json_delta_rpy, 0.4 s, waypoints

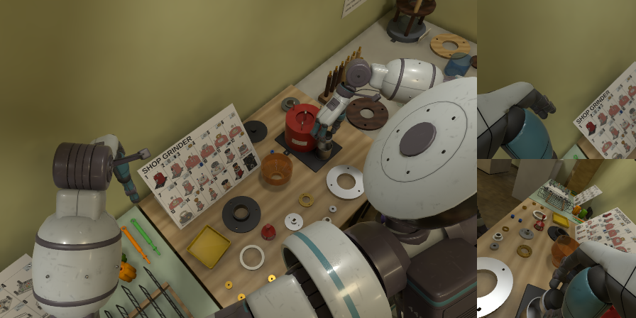R 559 -202 152, -3 -1 -100, -9 100 0, 35, tips 22 29 154, 34 85 155, 9 83 153. L 517 480 509, 0 0 -100, -100 0 0, 119, tips 21 14 152, 30 -130 154, 6 -130 154. Base. Camera -4 361 1208, 51 -18 -85, -45 -89 -9

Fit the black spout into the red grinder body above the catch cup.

{"right": {"position": {"x": -0.2, "y": 0.1, "z": -1.4}, "rotation": {"roll": -0.2, "pitch": 0.1, "yaw": 0.0}, "grip": 0.42, "thumb": {"thumb_x": -0.5, "thumb_y": -6.5, "thumb_z": -0.2}, "index": {"index_x": 0.0, "index_y": 6.5, "index_z": 0.0}, "middle": {"middle_x": 0.0, "middle_y": 11.2, "middle_z": 1.0}}, "left": {"position": {"x": 0.3, "y": 0.0, "z": 0.0}}, "base": {"forward": 0.1, "left": 0.0, "turn_left": 0.0}}
